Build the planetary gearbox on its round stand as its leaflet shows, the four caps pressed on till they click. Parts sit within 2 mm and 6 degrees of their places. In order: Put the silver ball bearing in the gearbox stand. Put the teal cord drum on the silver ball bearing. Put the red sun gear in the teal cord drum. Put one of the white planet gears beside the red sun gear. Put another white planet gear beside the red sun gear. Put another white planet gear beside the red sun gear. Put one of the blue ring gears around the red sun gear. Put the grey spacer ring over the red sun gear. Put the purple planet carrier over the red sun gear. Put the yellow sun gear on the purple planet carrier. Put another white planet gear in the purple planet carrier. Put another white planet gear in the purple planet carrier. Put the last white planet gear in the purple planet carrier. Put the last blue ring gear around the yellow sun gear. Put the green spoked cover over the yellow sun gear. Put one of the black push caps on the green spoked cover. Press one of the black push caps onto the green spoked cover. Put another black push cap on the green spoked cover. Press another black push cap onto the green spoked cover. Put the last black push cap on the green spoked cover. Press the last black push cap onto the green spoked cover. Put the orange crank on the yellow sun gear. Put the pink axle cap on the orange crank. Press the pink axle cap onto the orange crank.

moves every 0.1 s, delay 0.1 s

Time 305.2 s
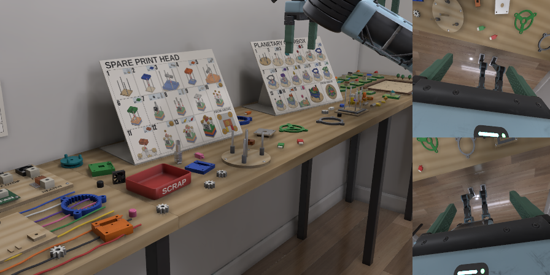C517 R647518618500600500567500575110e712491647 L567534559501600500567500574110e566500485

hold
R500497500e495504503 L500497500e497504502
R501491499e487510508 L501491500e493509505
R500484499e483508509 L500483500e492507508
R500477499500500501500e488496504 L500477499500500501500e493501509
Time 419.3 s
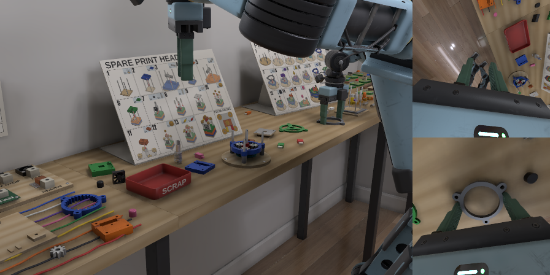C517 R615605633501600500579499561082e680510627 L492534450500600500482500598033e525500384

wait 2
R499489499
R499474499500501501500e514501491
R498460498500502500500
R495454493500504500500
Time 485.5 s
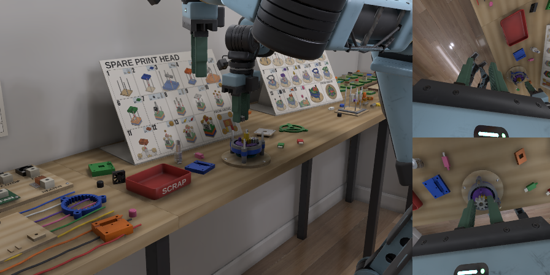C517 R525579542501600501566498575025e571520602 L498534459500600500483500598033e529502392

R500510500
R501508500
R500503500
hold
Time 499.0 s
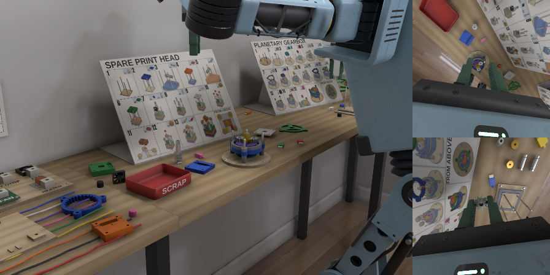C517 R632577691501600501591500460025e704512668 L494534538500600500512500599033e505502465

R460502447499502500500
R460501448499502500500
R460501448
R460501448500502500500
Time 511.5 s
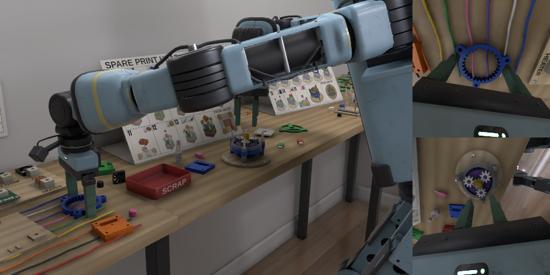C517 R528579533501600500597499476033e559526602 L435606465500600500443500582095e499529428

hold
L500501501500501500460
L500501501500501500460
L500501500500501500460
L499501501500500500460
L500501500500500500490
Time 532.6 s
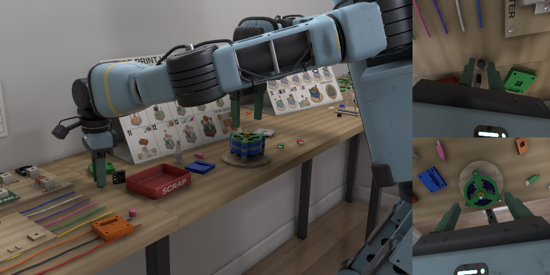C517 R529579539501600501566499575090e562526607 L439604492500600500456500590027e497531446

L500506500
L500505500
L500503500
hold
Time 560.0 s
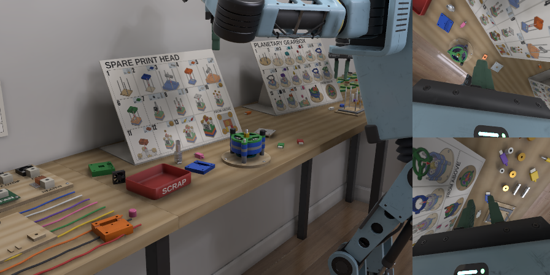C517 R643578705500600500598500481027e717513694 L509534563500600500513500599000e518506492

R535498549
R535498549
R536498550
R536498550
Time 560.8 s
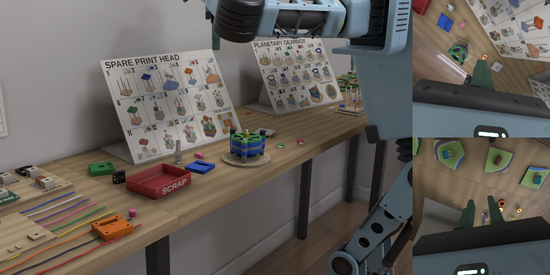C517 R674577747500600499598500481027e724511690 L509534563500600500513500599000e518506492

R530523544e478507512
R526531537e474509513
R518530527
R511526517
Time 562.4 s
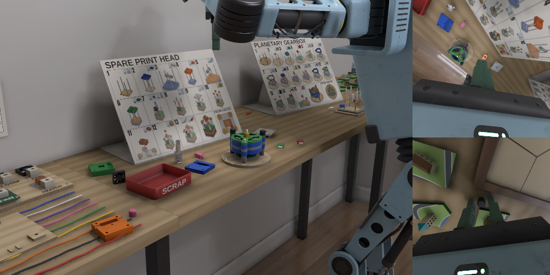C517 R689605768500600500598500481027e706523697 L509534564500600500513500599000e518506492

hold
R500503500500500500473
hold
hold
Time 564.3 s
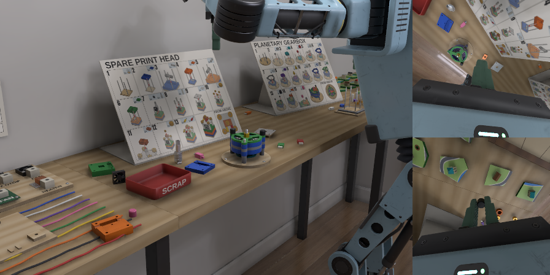C517 R674576750500600501599500486015e721512692 L509534563500600500513500599000e518506492

R456502451499498500500
R457502451499498500500
R457502452499497500500
R456502452e484501509
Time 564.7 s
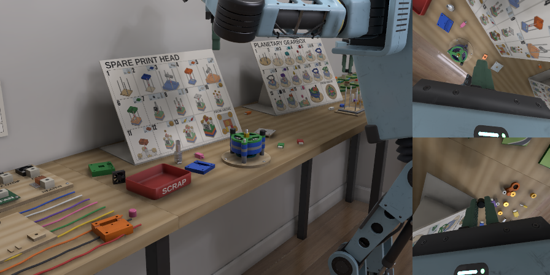C517 R655577730501600501599499488015e721512691 L509534563500600500513500599000e518506492

R456502452499498501500e478502511
R457500453499498501500e474502512
R458502452499498500500
R457501453500498500500
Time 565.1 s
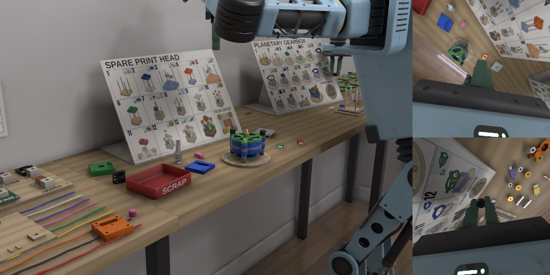C517 R636577710500600500600500492015e712513696 L509534563500600500513500599000e518506492

R458502453500497500500
R458501453
R457500452499498500500
R457500453499498500500e446505506
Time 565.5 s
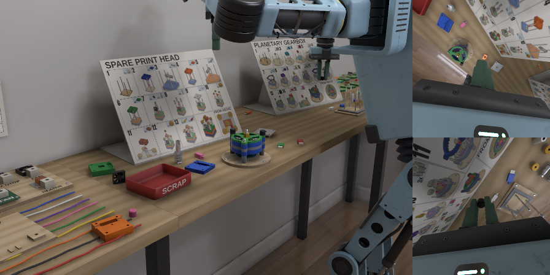C517 R617578689501600501600499495015e695516701 L509534564500600500513500599000e518506492

R457501453500498500500e444504502
R458501453500498500500e442504498
R458502453499497500500
R458502453
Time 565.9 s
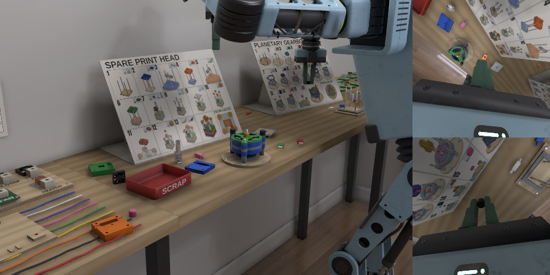C517 R599578669501600500600499498015e670519702 L509534564500600500513500599000e518506492

R457500453500498501500
R458501453500498501500
R458501453500497500500
R458501454
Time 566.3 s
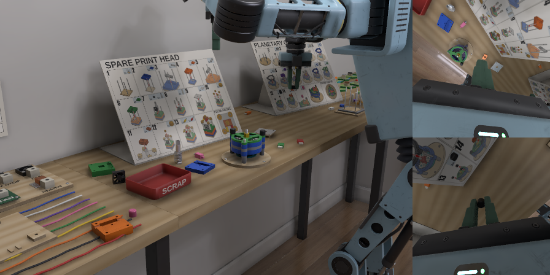C517 R580579649501600500600499501015e644522695 L509534564500600500513500599000e518506492

R462500458500498500500
R469500465
R482500480500499501500
hold
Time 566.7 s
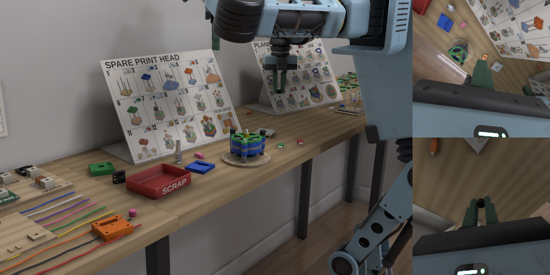C517 R565579632502600501600498504015e624523682 L508534563500600500513500599000e518506492

R500500500
hold
hold
B499503502
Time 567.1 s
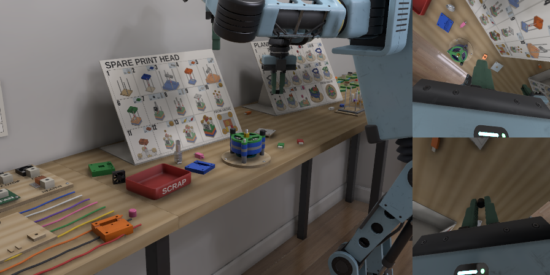C517 R564579632501600501600499504015e623523680 L509534564500600500513500599000e518506492

B498507506
B497511511
B496515516
B495520520
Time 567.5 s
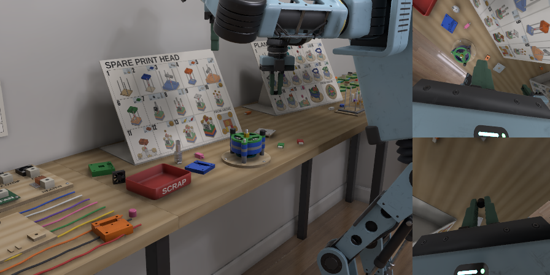C517 R561579627501600500600499507015e620523678 L507534557500600500511500599000e518506488

B494524523
B493527526
B492530530
R500500500 B491532533
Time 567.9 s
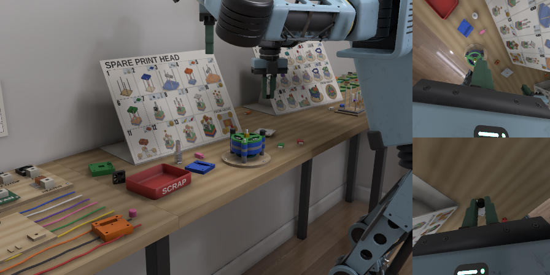C517 R552579611501600501599499514015e607523667 L503534537500600500503500600000e519506470

B490534534
B489536535
B489537537
B489538538
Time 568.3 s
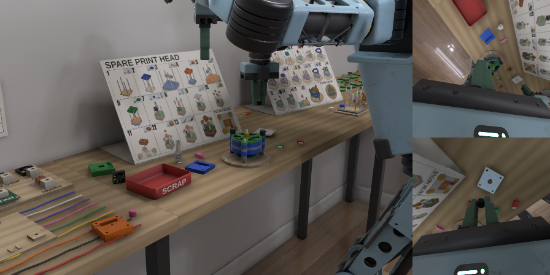C517 R542579587501600501597499524015e591523648 L500534508500600500493500600000e523506444

B490537537
B490536536
B490535535
B491533533
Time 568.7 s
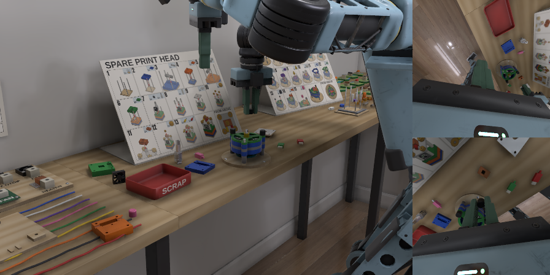C517 R533579560501600501594499535015e575523627 L501534477500600500482500598000e531506416

B492531530
B492528527
B493524524
B494520521
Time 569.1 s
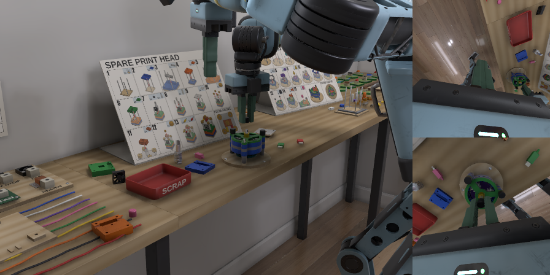C517 R528579537501600501590499543015e564523607 L503534453500600500473500596000e539506393

B496517517
B497513512
B498508508
hold
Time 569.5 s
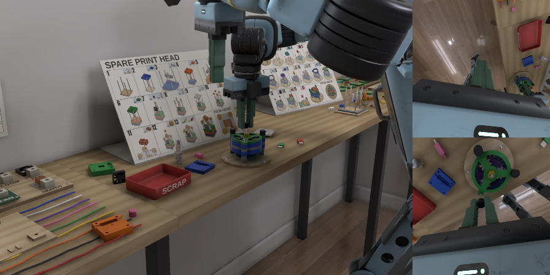C517 R526579526501600501588499547015e558523596 L506534440500600500469500595000e545506381

hold
hold
hold
hold
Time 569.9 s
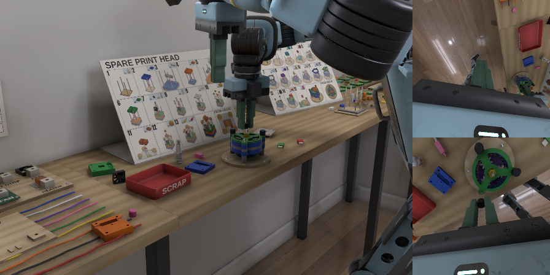C517 R526579526501600501588499548015e558523595 L506534440500600500468500595000e546506380

hold
hold
hold
R500505504
R501510506500501500500
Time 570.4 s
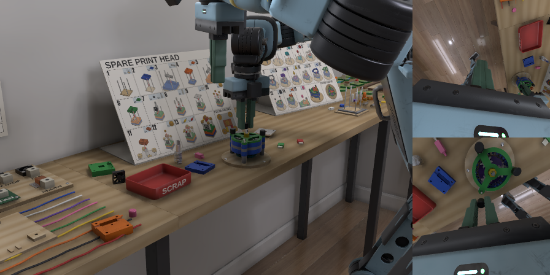C517 R526579525501600501588499548015e558523595 L506534440500600500468500595000e546506380

R501508505
hold
hold
hold
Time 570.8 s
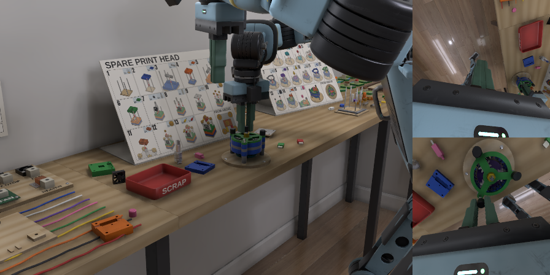C517 R527582527501600501588499547015e559524596 L506534440500600500468500595000e546506380

R499508499
R499515499
R499512500
hold
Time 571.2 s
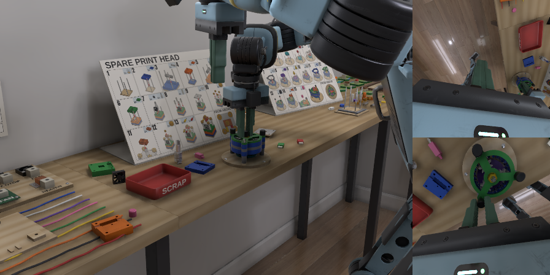C517 R527585527501600501588499547015e559526596 L506534440500600500468500595000e546506380

hold
R500500500499500500500
hold
hold
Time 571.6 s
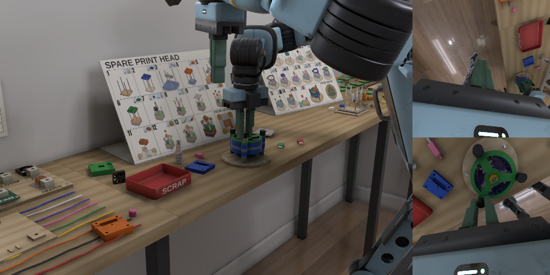C517 R526586527501600500588499547015e559527596 L506534439500600500468500595000e546506380

hold
R501502500
R501504500
R500506500
R499506500
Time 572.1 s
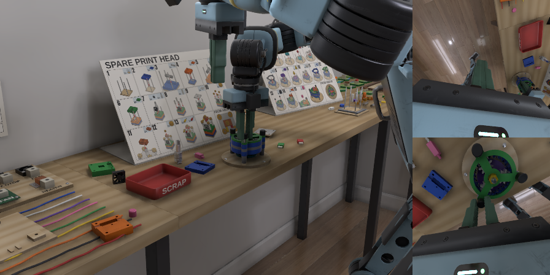C517 R527587527501600500588499547015e559527596 L506534440500600500468500595000e546506380

R500505500
hold
hold
hold
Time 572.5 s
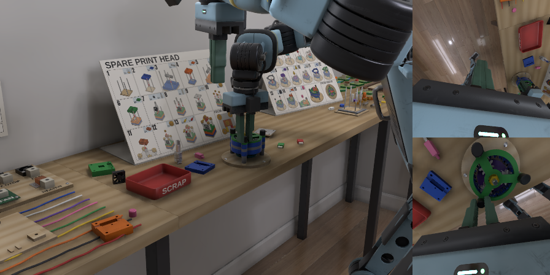C517 R526588527501600500588499547015e559528596 L506534440500600500468500595000e546506380

R500500500501500500510
R500500500501500500508
R500500500500500500500
hold
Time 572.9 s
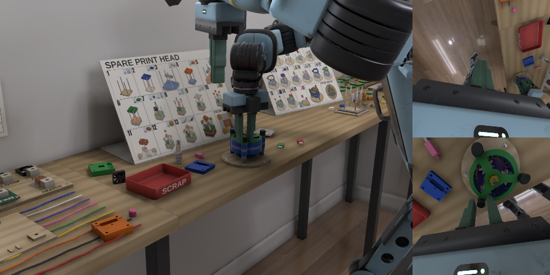C517 R526588527501600501588499547023e559528595 L506534440500600500468500595000e546506380

R500497500
R500489500
R500486500
R500492500
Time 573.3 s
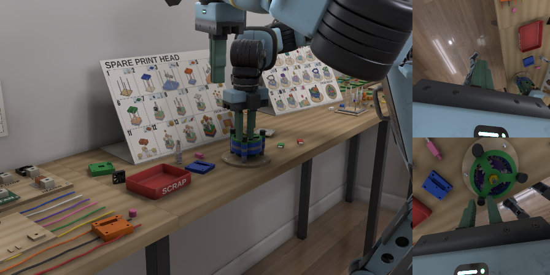C517 R526585527501600500588499547023e559527596 L506534440500600500468500595000e546506380

hold
hold
hold
R500500500499500501477
hold
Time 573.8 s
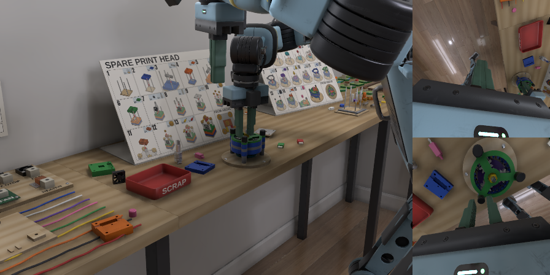C517 R526584527501600500588499547023e559526596 L506534440500600500468500595000e546506380

R500500500500500500500
hold
R500502500
R500505500
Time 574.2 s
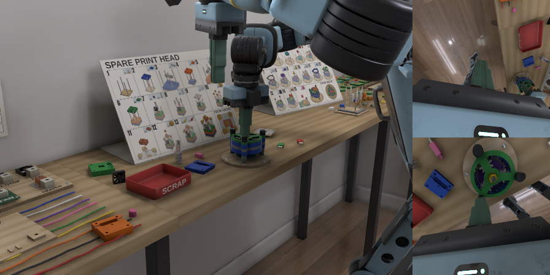C517 R526584527500600500588500547000e559526596 L506534440500600500468500595000e546506380

R500507500
R500508500
R500511500
R500514500
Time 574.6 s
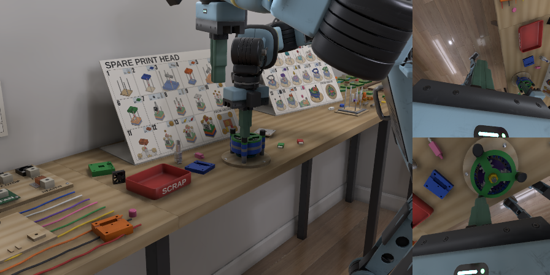C517 R526585527500600500588500547000e559526596 L506534440500600500468500595000e546506380

R500516500
R500518500
R500519500
R500520500
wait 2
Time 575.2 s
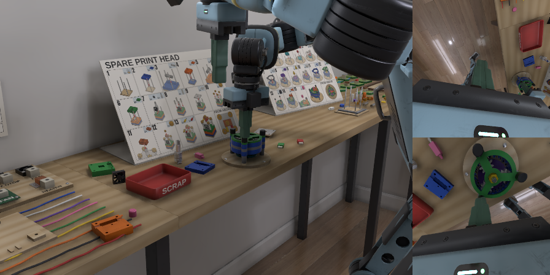C517 R526585527499600500588501547000e559527596 L507534440500600500468500595000e546506380

R501511501
R501503501
R501496501
R501489501
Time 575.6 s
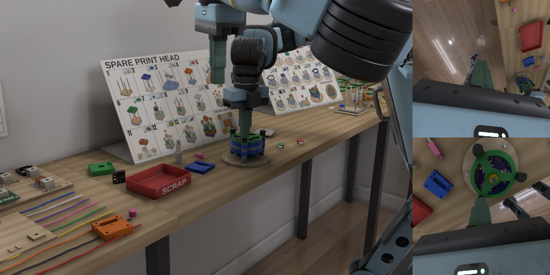C517 R526585527500600500588500547000e559527596 L506534439500600500468500595000e546507380

R500485500
R500487499
R500492499
hold
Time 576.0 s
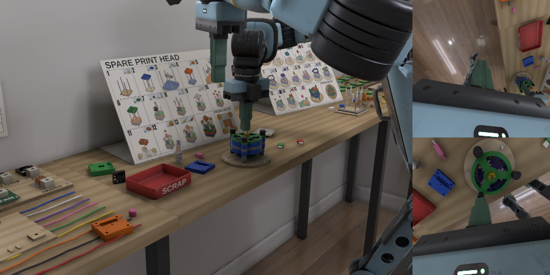C517 R527580527500600500588500547000e559524596 L506533440500600500468500595000e546506380

R500500500
hold
R502500503
R511499518500503500500
R523498536500506500510
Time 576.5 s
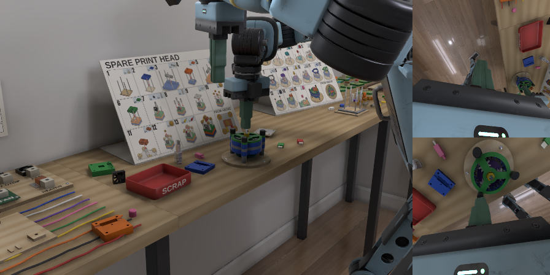C517 R527579528500600500589500547000e559523597 L506534439500600500468500595000e546506380

R531497550500509500507
R535496555500510499506
R536495556500509499500
R537495557500509500503
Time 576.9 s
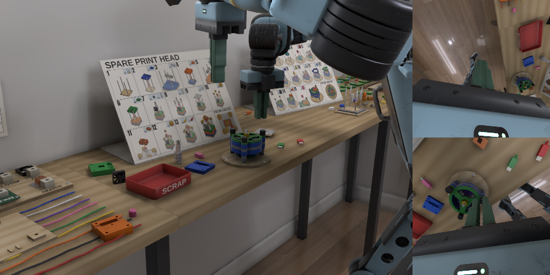C517 R541578549500600500594500535007e570523616 L506534440500600500468500595000e546506380

R537496557500510500500
R536496557500510499500
R536496557500510499500e566488537
R536495557500510499505e572485531
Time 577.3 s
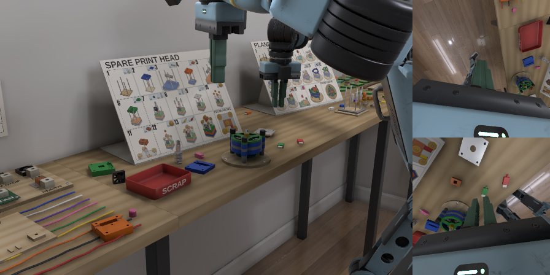C517 R557575574500600500598500521010e594521637 L506534440500600500468500595000e546506380

R536495557500509499500e576486524
R536496557500509500500e579486515
R536496557501510500500
R536494557501510500505
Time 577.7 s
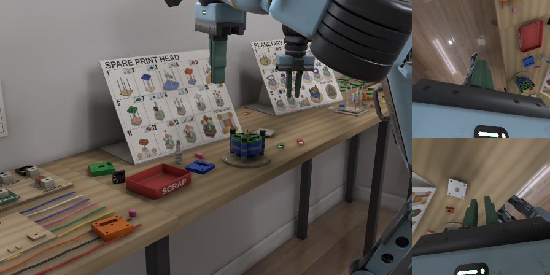C517 R573573598499600499600501507015e627515647 L506534440500600500468500595000e546507380

R537496556500509499500
R536496557500509499500
R535496557501510499500
R535495557501510500505e549491480
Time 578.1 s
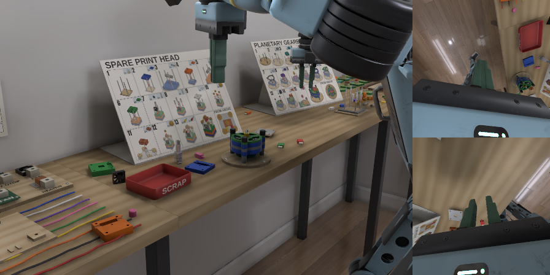C517 R589571623500600500600500493020e659508644 L506534440500600500468500595000e546506380

R536495557500510500500e543494479
R536495557500510500503e536494480
R536496557501509499500e525495484
R535494557501509500500e519496487
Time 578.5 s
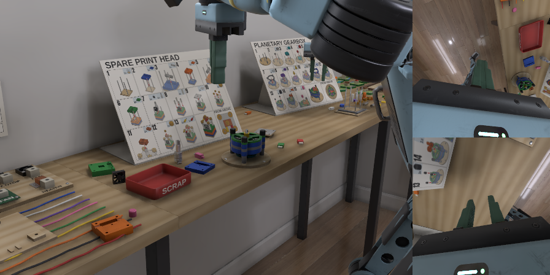C517 R605569647500600499598500478028e678504635 L506534440500600500468500595000e546507380

R536496557500510500500e514498490
R536496557501510500505e508499494
R536496557501509499500e503500498
R536496556501509499503e498501502
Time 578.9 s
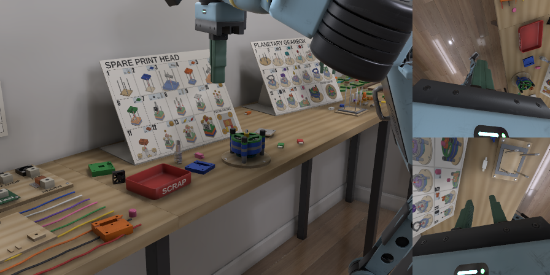C517 R620567671500600500593500464033e684503631 L506534440500600500468500595000e546507380

R536500556500510500500e492502506
R535505556500511500500e487503509
R532516553501511499500e481506513
R528525547501510499500e477509515
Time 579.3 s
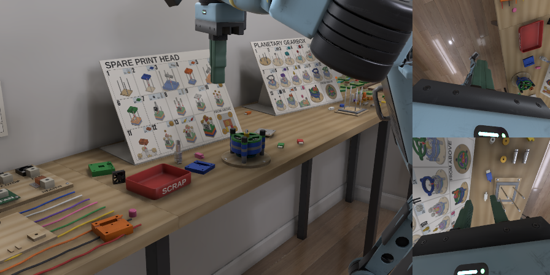C517 R636567695499600499587500450036e682504633 L506534439500600500468500595000e546507380

R520529535501508499500
R512526522501505500500
R505516510501503500500
R501505503
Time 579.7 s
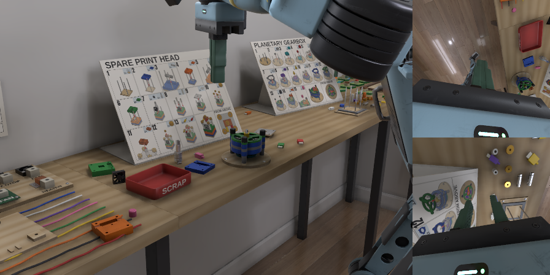C517 R645579708499600499581500441036e673507638 L506534440500600500468500595000e546507380

hold
hold
hold
hold
R499501500
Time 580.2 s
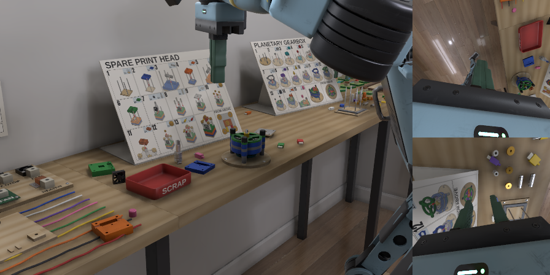C517 R645579708500600500581500441036e672507639 L506534440500600500468500595000e546507380

hold
hold
hold
B500498498
B501492493
